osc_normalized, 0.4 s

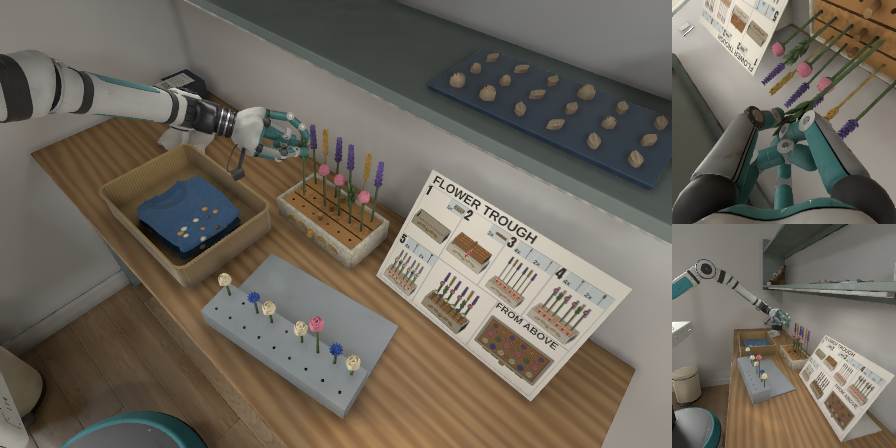R 821 48 288, 69 -62 -38, 68 73 5, 24, tips 0 -13 148, -11 3 116, 14 20 146, -13 19 146, 21 7 90. Base. Camera 379 -506 847, 46 46 -76, 72 -69 2

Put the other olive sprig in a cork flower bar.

[0.287, 0.140, -0.132, -0.071, -0.012, 0.054, 0.88, 0.000, 0.000, 0.000, 0.000, 0.000, 0.000, 0.000, 0.000, 0.000, 0.000, 0.000, 0.000, 0.000, 0.000, 0.000, 0.000, 0.000, 0.000]
